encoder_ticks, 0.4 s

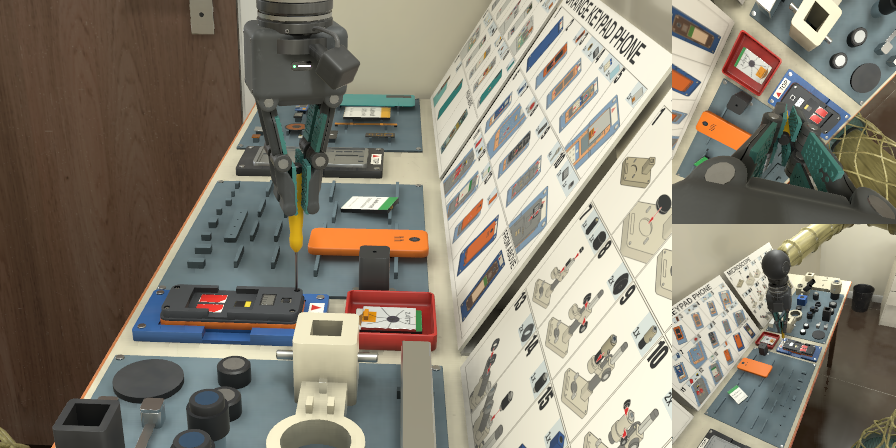R joints 96 44 77 117 -89 -81 144, 638 -117 126, -2 0 -100, -95 -31 2, 6. Torso joints 679. Base. Camera 726 -852 404, -6 92 -39, 100 7 0
3144,2549,2923,3383,1036,1131,3691,6,679,0,0,2048

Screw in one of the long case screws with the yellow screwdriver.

3139,2551,2925,3384,1030,1135,3156,0,683,0,0,2048
